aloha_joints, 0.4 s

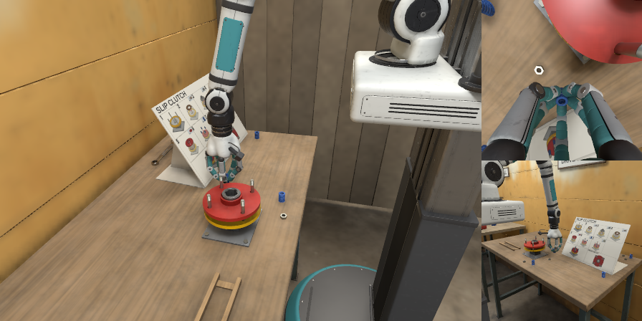R joints -12 53 112 -1 15 18, 501 92 60, 0 0 -100, 99 -11 0, 15, tips 0 -15 147, 14 -5 146, 9 13 147, -10 13 147, -15 -5 146. Torso joints 893. Base. Camera 191 834 591, 28 -81 -51, -95 -30 -4
[-0.205, 0.922, 1.954, -0.009, 0.264, 0.320, 0.10, 0.000, -0.015, 0.147, 0.014, -0.005, 0.146, 0.009, 0.013, 0.147, -0.010, 0.013, 0.147, -0.015, -0.005, 0.146, 0.893, 0.000, 0.000, 0.000]

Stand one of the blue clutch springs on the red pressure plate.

[-0.286, 0.729, 2.105, 0.002, 0.308, 0.394, 0.01, 0.000, -0.011, 0.144, 0.008, -0.003, 0.143, 0.005, 0.007, 0.143, -0.006, 0.008, 0.144, -0.009, -0.003, 0.143, 0.893, 0.000, 0.000, 0.000]
